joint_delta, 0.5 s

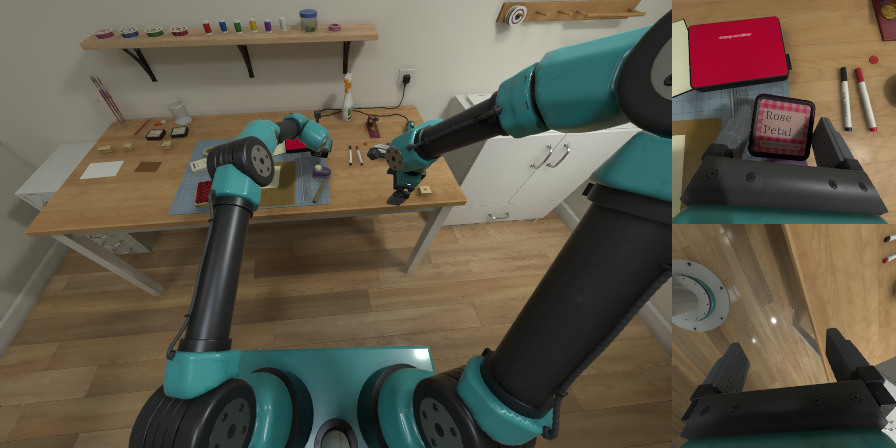R joints -12 22 124 -27 25 129, 548 -185 234, 23 19 -95, 97 -12 21, 94. L joints -7 71 47 135 -23 22, 920 43 107, 71 -5 -71, -16 -98 -10, 75. Camera 43 -2 742, 59 -1 -81, -2 -100 0

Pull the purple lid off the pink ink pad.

R500500500499500501500 L485456622245686655485
